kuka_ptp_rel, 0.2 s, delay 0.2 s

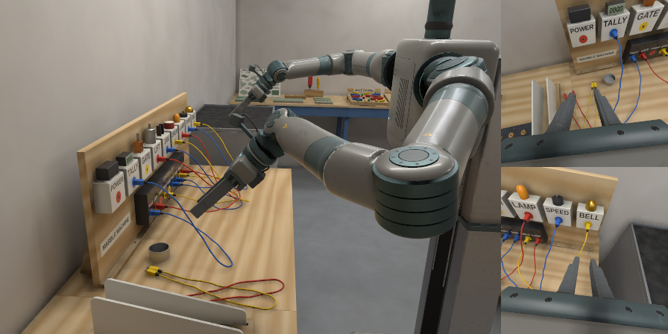R joints 87 84 -93 110 62 -46 38, 649 -546 258, 70 -1 -71, 0 -100 0, 24. L joints 62 65 -72 133 36 -72 67, 613 304 217, 70 -6 -71, -8 -100 0, 43. Torso joints 787. Base. Camera 438 1114 583, 8 -95 -31, -100 -8 1

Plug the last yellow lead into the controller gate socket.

L: PTP_REL {A1 -1.66, A2 -2.18, A3 -1.84, A4 -6.42, A5 -0.60, A6 7.48, A7 -4.57}
L: GRIP(24.4)
